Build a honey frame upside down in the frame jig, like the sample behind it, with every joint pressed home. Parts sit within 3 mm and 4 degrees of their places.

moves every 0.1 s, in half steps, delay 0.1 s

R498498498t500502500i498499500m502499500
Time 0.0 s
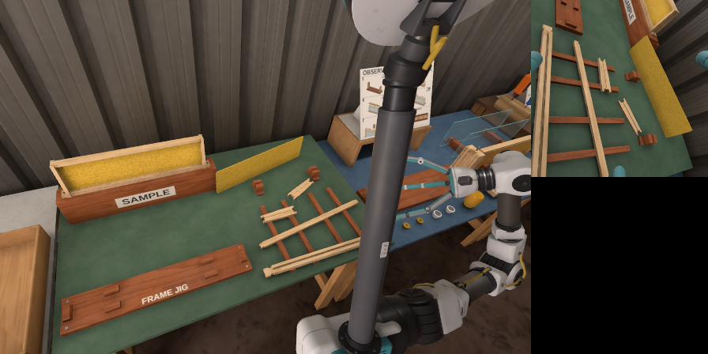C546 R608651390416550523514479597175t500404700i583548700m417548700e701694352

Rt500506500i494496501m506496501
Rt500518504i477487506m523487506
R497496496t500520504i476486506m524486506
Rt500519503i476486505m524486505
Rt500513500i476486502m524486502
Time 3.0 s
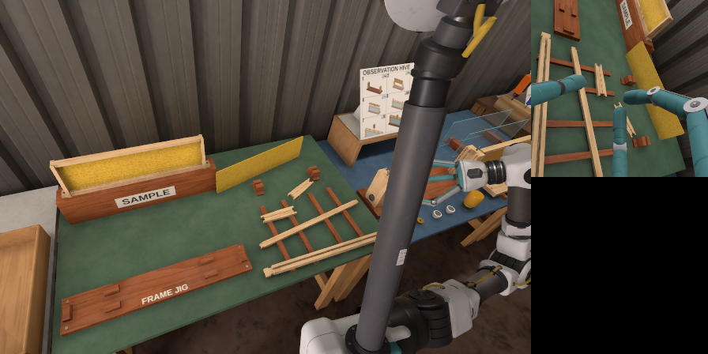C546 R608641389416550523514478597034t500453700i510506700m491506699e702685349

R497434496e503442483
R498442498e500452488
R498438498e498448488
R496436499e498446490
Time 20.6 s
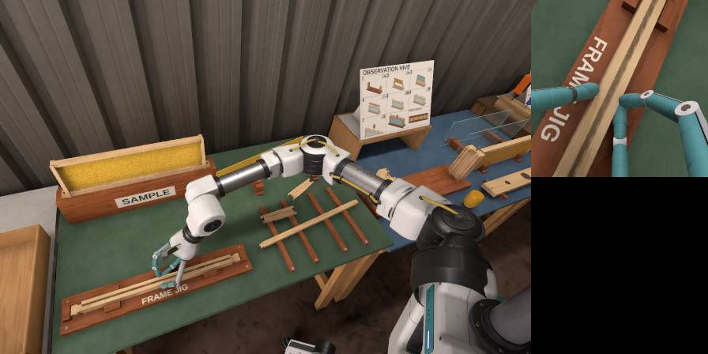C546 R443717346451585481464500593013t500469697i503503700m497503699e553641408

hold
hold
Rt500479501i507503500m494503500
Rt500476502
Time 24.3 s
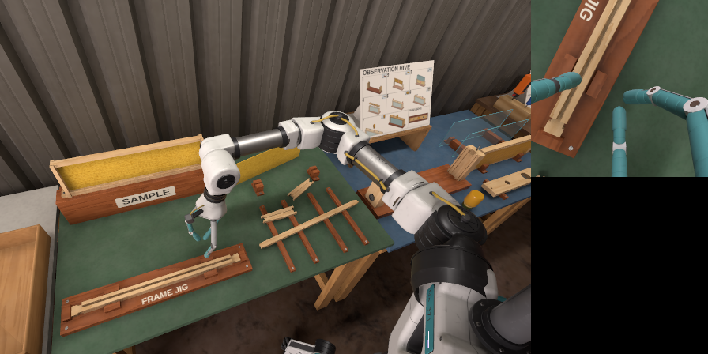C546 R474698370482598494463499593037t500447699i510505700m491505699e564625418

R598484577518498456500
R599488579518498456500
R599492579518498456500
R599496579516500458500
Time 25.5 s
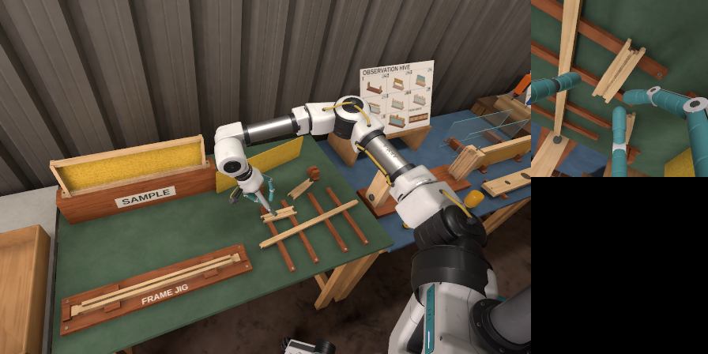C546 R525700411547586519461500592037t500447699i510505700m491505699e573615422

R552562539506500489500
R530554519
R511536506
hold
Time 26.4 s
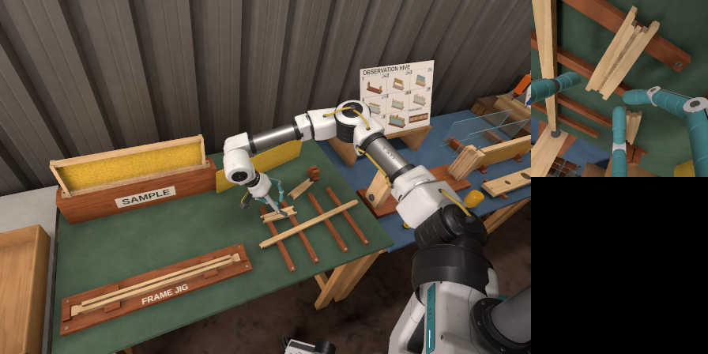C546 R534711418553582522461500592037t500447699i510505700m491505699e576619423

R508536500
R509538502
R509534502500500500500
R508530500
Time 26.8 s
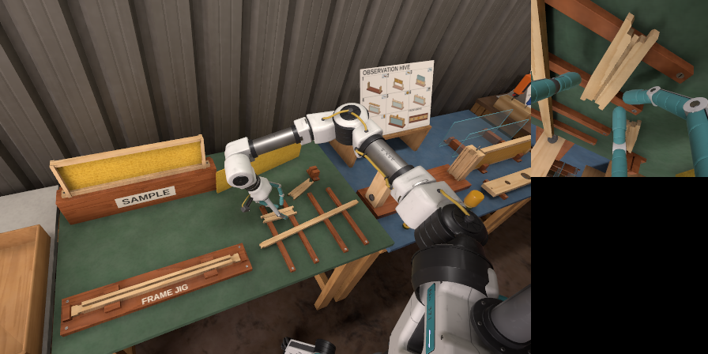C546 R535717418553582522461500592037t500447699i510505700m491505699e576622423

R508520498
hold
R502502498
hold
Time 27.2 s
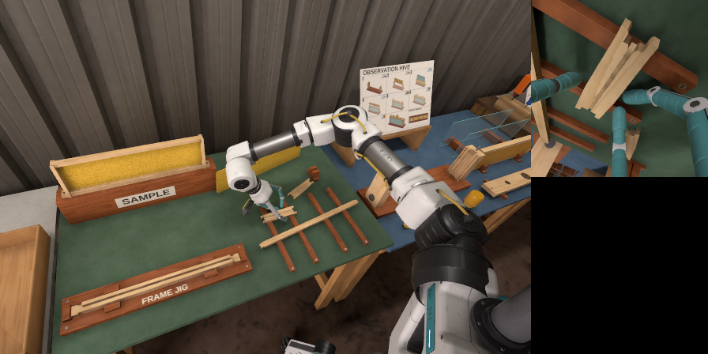C546 R536720419553582522461501592037t500447699i510505700m491505699e576624423

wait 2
Rt500505500i495498500m504498500
hold
R502498498t500505500i495497500m504498500
Rt500505500i496497500m504498500
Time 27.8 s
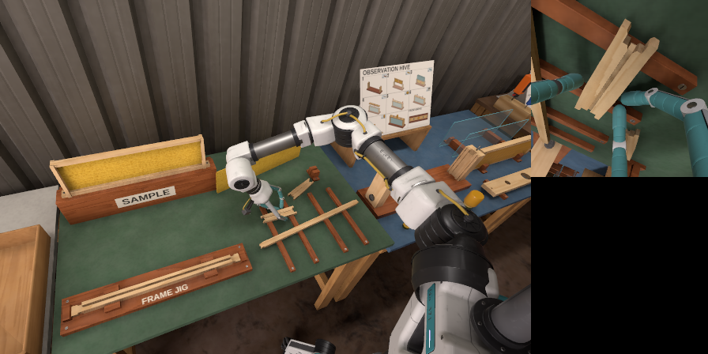C546 R536720419553582522461501592030t500451699i506504700m493504699e576624423

Rt500505500m504498500
Rt500505500
Rt500505500
Rt500508499i488494495m512494495
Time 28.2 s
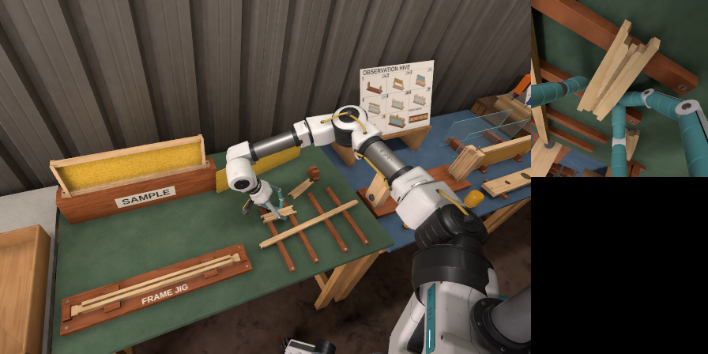C546 R536720419553582522461501592024t500457699i505502701m495503700e576624423

Rt500524495i470483483m530483483
Rt500538489i454474468m545474469
Rt500541487i451473464m548473465
Rt500541488i451472464m549472465
hold
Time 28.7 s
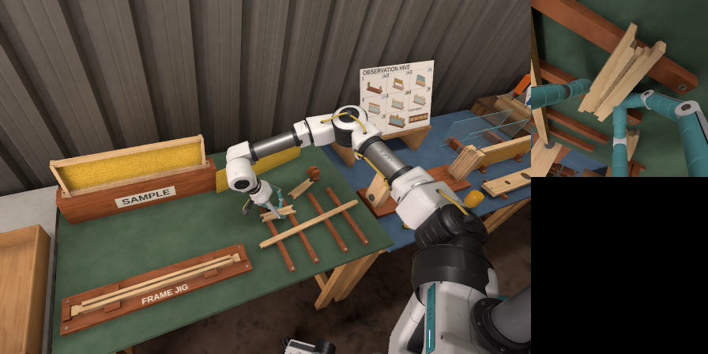C546 R536720419553582522461501592018t500461698i503503700m497503699e576624423

Rm548471465
R502494498
R500478498
R497456494
R480432483498500502500
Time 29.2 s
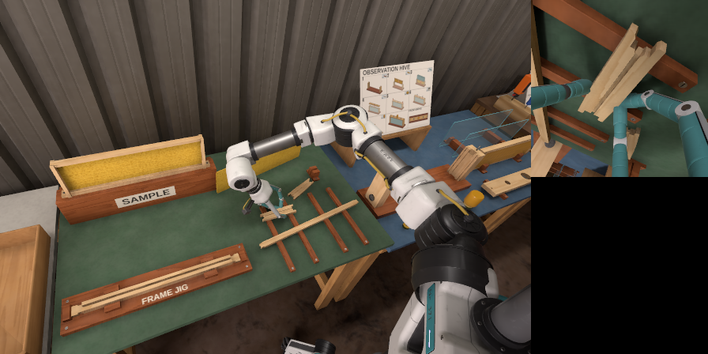C546 R536719419553582522461501592018t500462698i503503700m497503699e576624423

R460414471497500507500e486462492
R432408452495500515500
R408410436490500524500
R391418423488500533500
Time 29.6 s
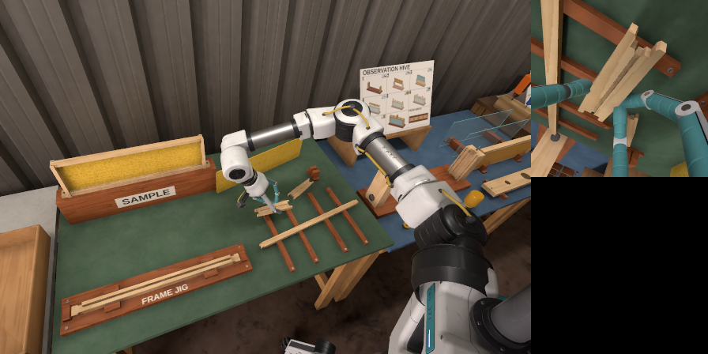C546 R528707414549585520461500592018t500462698i503503700m497503699e575618423

R382428417485502540500
R377436414484502544500
R377444414482502544500
R377450412483500546500e477488486
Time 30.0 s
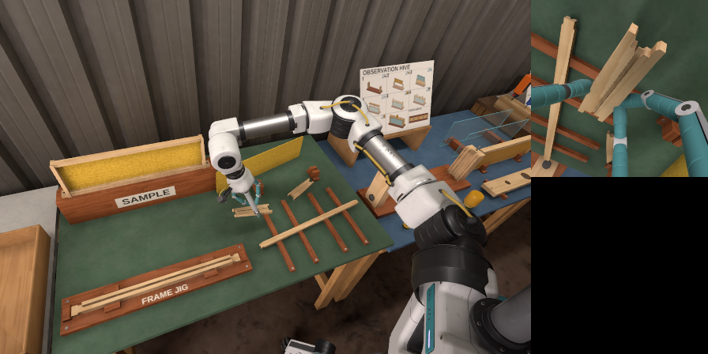C546 R508696401530595513462500592018t500462698i503503700m497503699e570614420

R375456412483500546500e475490485
R373460413483500546500
R373464413481500547500
R373470411481502547500
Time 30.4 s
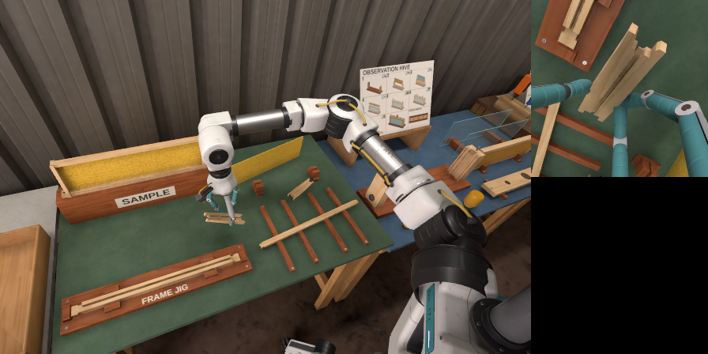C546 R486690387506600503462499592018t500462698i503503700m497503699e565612417

R373474411481502549500
R373478411483502548500
R373480411483500548500
R372482409481500547500e465526478
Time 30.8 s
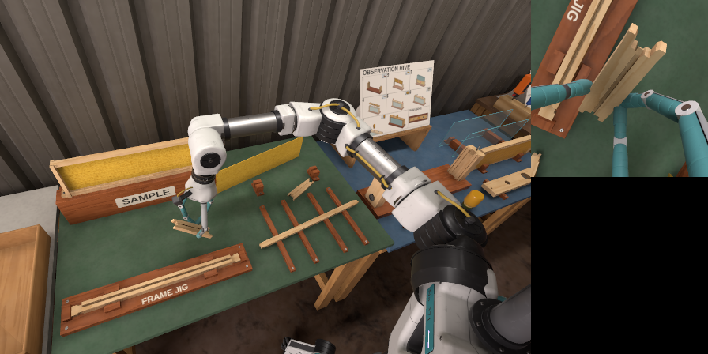C546 R464686372480598494463499593018t500462698i503503700m497503699e560614414

R371488411481500547500e460532475
R370490409481500547500e462532473
R370496409481500549500e457544470
R370498409481500549500
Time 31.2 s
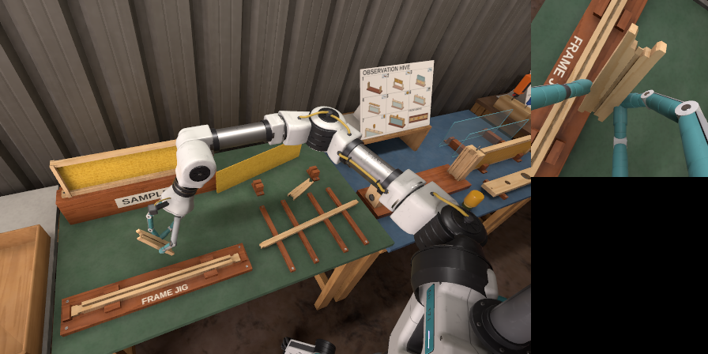C546 R441684358457589484463499593018t500462698i503503700m497503699e553618410

R370506409481500549500
R368512410483502546500
R368518410483502546500
R370530409486502542500
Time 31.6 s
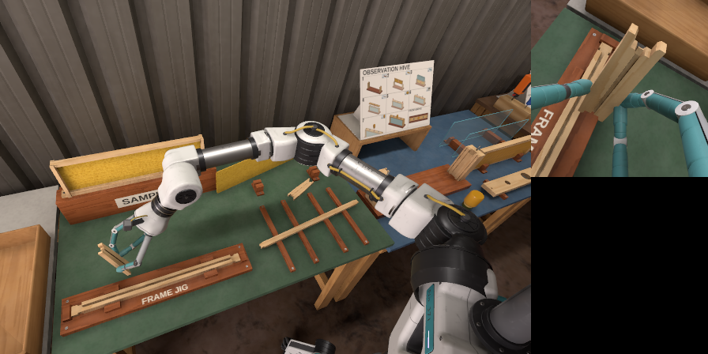C546 R416684341434571475464500593018t500462698i503503700m497503699e542628400

R375542412487500535500
R392558425490500524500
R415570441495500515500
R448570463
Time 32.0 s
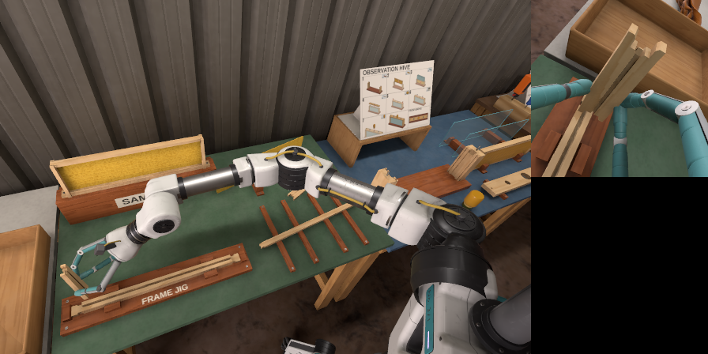C546 R398690330425560471464500593018t500462698i503503700m497503699e535637390

R476562480499502506500
R492540491
hold
R502506498
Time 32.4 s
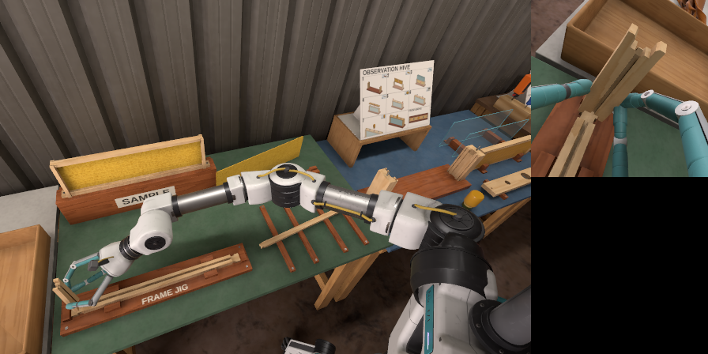C546 R393699327423557471464500593018t500462698i503503700m497503699e531646381

hold
hold
hold
hold
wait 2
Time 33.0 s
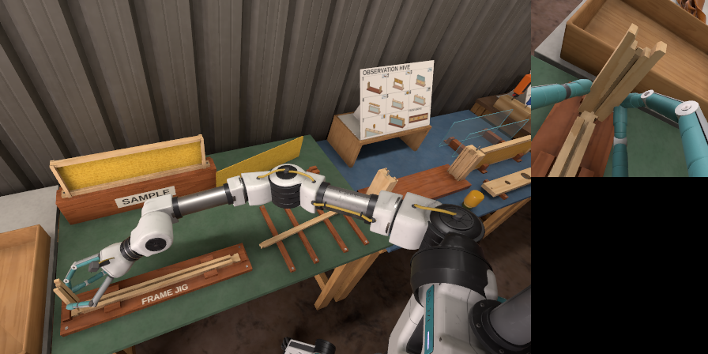C546 R393700327423557471464500593018t500462698i503503700m497503699e531646381

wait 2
R503502495
R503508493502498498500
R503514493
R501514496
R503514495
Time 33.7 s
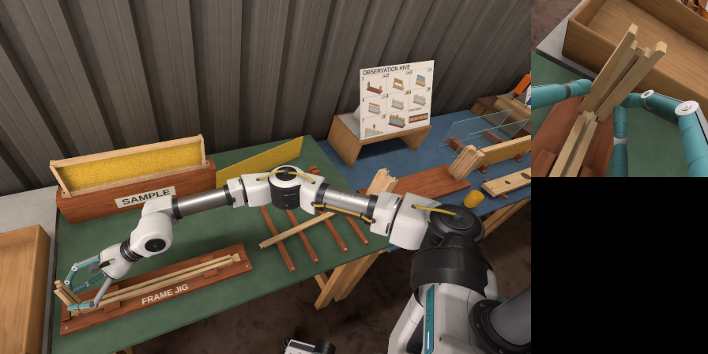C546 R393702326424558470464500593018t500462698i503503700m497503699e531647380

R504514497
R504514497
R504514497
R502512498
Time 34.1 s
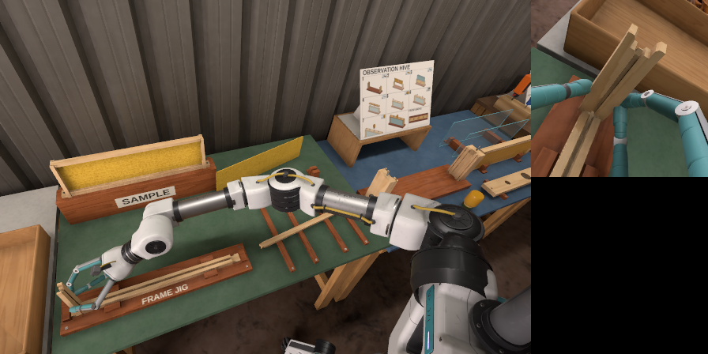C546 R393705326424558470463500593018t500462698i503503700m497503699e531648380

R504510497
hold
R503502495
hold
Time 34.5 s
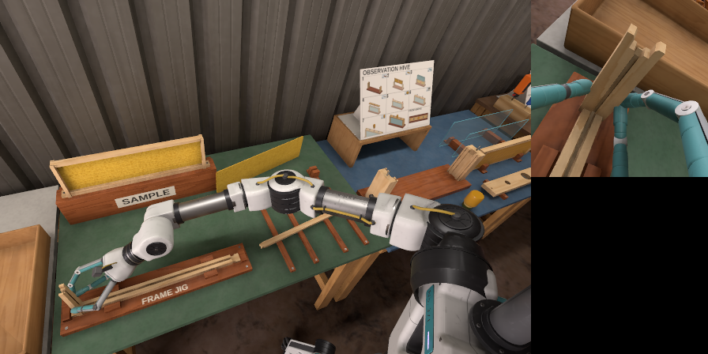C546 R393706326424558470464500593018t500462698i503503700m497503699e531650379

hold
R501504496
R501510496500500498500
R501516496
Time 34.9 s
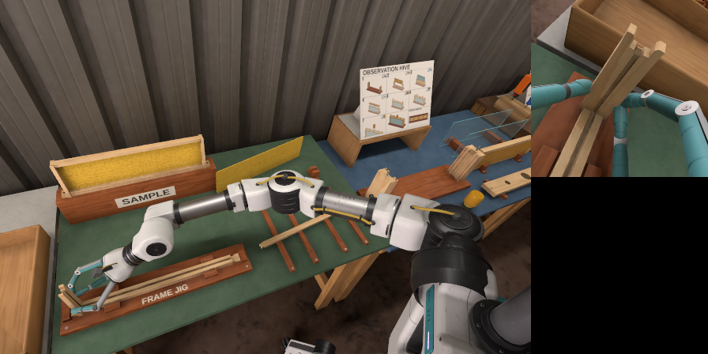C546 R393707326424558470464500593018t500462698i503503700m497503699e531650379

R504518497
R504526497
R504530497i450471464
R504530497
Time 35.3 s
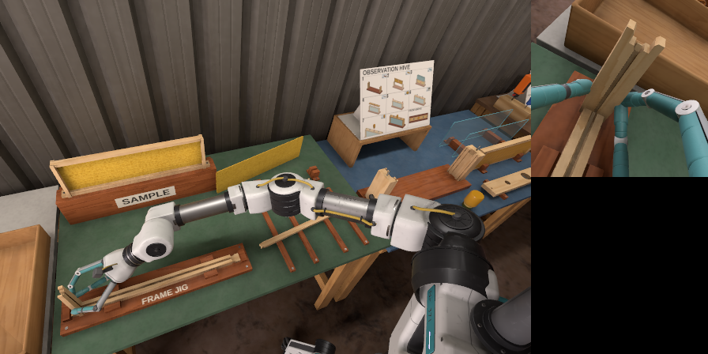C546 R393708326424557470464501593018t500462698i504502700m498503699e531651378

hold
R503520495
R503512495
R503506495
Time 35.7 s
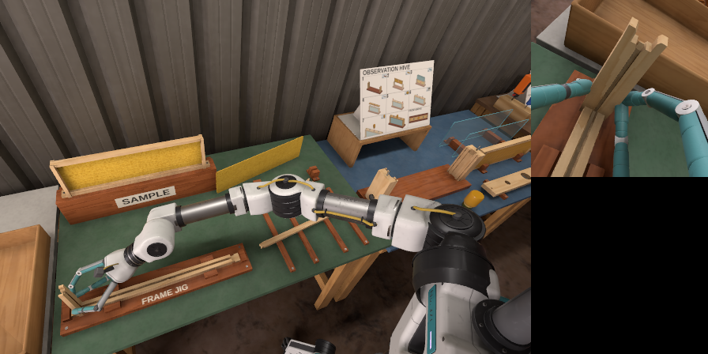C546 R393708326424557470464501593019t500462698i505502700m499503699e531653378

R503502495
R503502495
R503502495
hold
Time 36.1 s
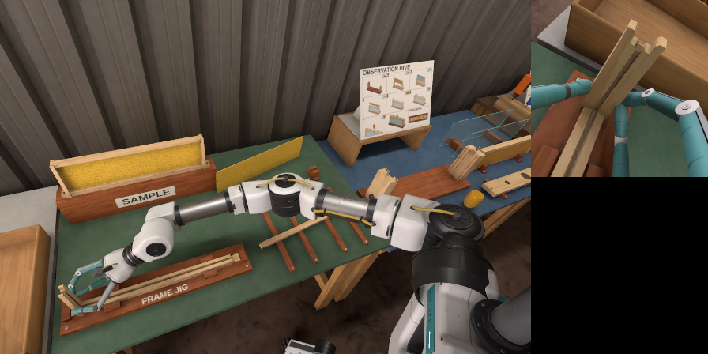C546 R393708326424558470464501593019t500462698i505502700m499503699e531652378

hold
Rt500483500i505503499m492503500
Rt500477500
Rt500474501m492503501
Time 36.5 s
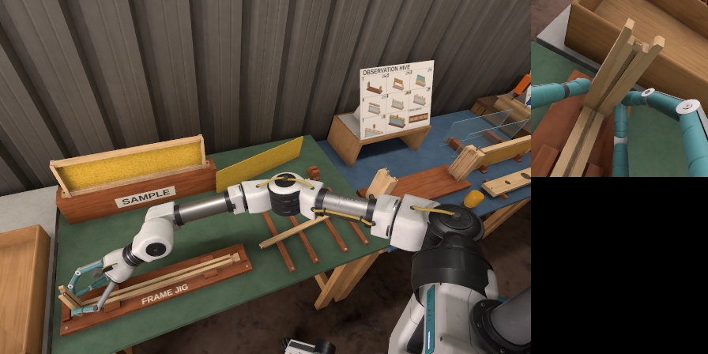C546 R393709326424558470464501593031t500449698i507503699m495504698e531651378

Rt500489500m495502501
Rt500506501m495501502
Rt500512500m495500501
Rt500510500m498499500
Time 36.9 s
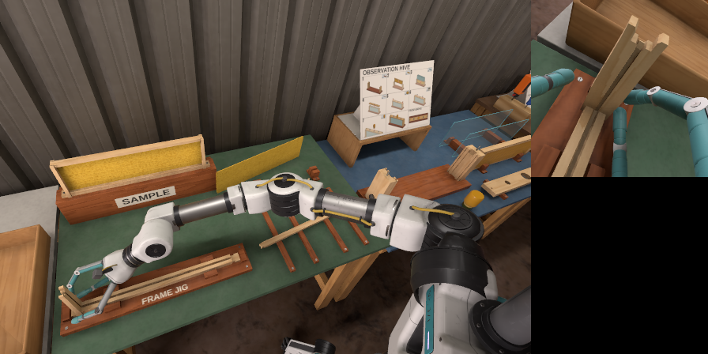C546 R393709326424558470464500593042t500442699i510506699m489506700e531651378

Rm502499499
hold
hold
R505494503
R510490508
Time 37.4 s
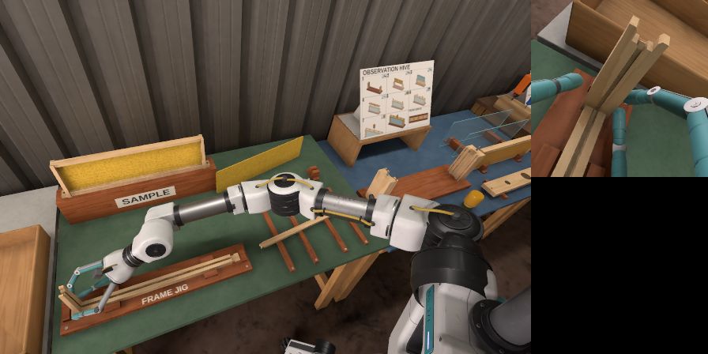C546 R393709326424558470464500593037t500449698i510506699m489506700e531651378

R523480512
R538470517t500499500m501500500
R564456526498502498500t500498501
R587446540495504495500
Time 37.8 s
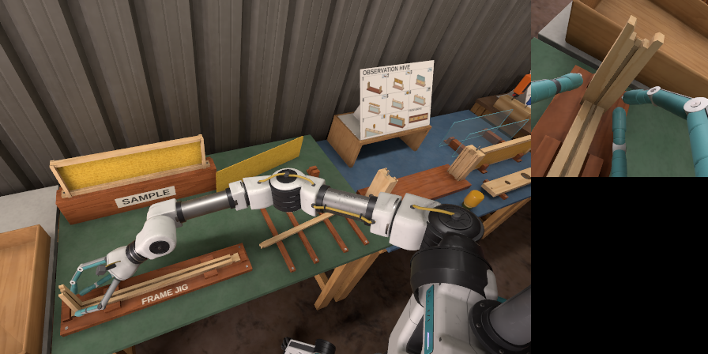C546 R396707328424558470464500593036t500449698i510506699m490506699e533649382

R613444557486510491500e577446613
R628446571477516484500e594452618
R635454577465524478500t500499500e608466613
R636460581458530472500e614476604
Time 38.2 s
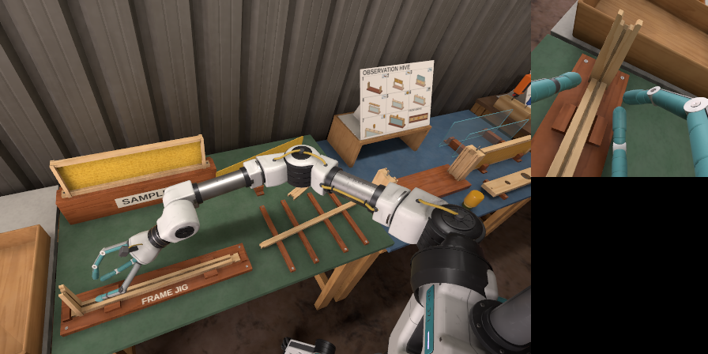C546 R411699337425559470468507595037t500447699i510506699m491506699e543641400

R637466583453534466500e618484593
R635468586450536465500e622488584
R633470586450538465500e627490575
R633474586450540465500e631494566
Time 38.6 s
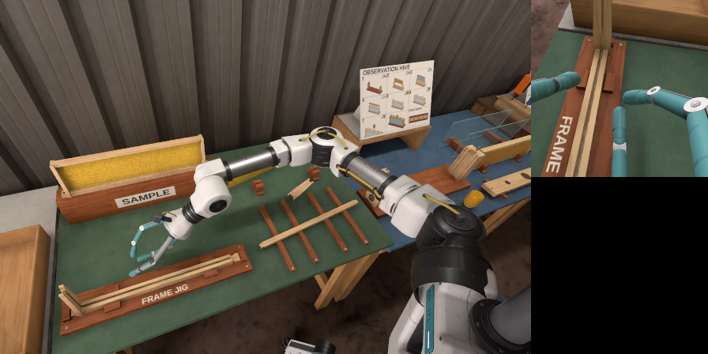C546 R433693351429563469489534593038t500446699i510506699m491506699e562636416

R631478586452542464500e629490556
R631480586452542464500e634488549
R629482589452542464500
R629484589454542462500
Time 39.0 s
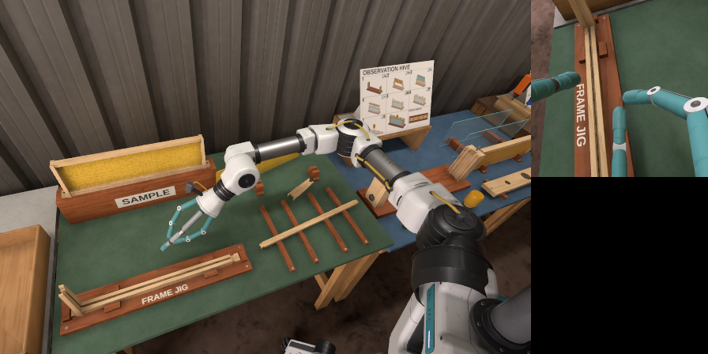C546 R454690365434567467518557580038t500446699i510505699m491506699e583634426

R630486591456544462500
R630486591456544462500
R630488591458546463500
R630490591458546463500
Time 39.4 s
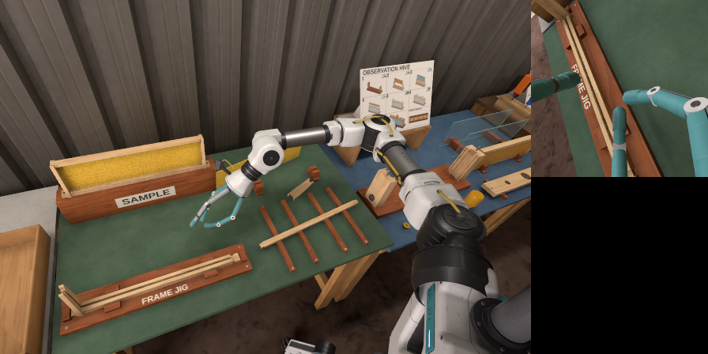C546 R475688380440572464547568556038t500446699i510506699m491506699e604632430

R630492591460548463500
R630494591460548461500
R630496591462548461500
R628500591462548461500
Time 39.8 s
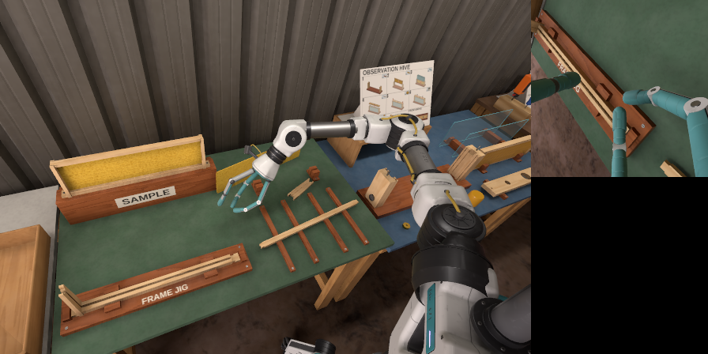C546 R496687395445575463572565525038t500446699i510505699m491506699e624630430

R628502591464548460500
R628504591466550460500
R628506593468550459500
R628510593468552459500
